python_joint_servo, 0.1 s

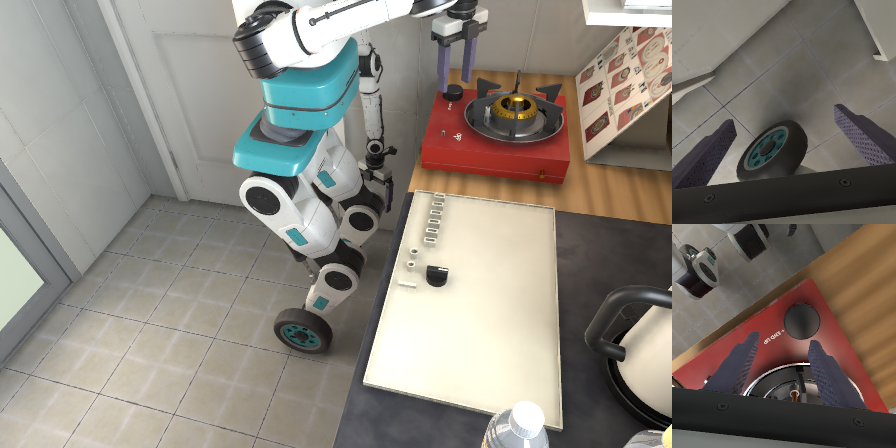R joints 109 -8 -104 84 -70 76 129, 372 115 915, 1 0 -100, 66 75 1, 64. L joints 6 19 -94 21 107 -6 49, 100 318 288, -2 -6 -100, 88 -48 1, 128. Torso joints 319. Base. Camera 463 -1016 1512, -27 67 -69, 95 30 -8
right.servo_j([1.899, -0.142, -1.808, 1.470, -1.217, 1.334, 2.253])
right.gripper.move(0.064)
left.servo_j([0.108, 0.337, -1.643, 0.374, 1.862, -0.108, 0.857])
left.gripper.move(0.128)
torso.move(0.319)
base.move(0.000, 0.000, 0.000)

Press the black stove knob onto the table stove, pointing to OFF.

right.servo_j([1.946, 0.018, -1.810, 1.618, -1.195, 1.335, 2.171])
right.gripper.move(0.024)
left.servo_j([0.103, 0.332, -1.621, 0.364, 1.869, -0.113, 0.829])
